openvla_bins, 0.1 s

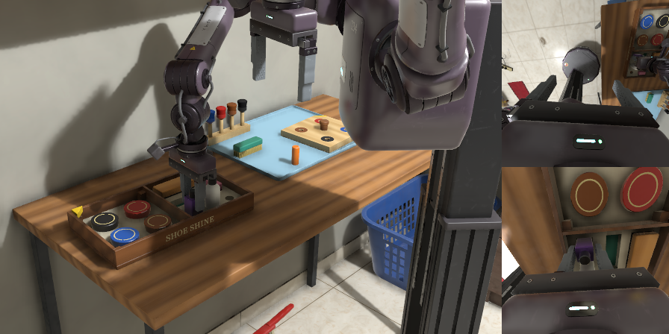R -127 75 1369, -1 90 44, -66 -34 67, 37. L 47 -134 982, -1 89 45, -56 -37 74, 110. Base. Camera 734, 1 -90 -44

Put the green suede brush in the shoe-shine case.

128 123 125 128 128 128 104 128 128 128 128 128 128 255 128 128 128
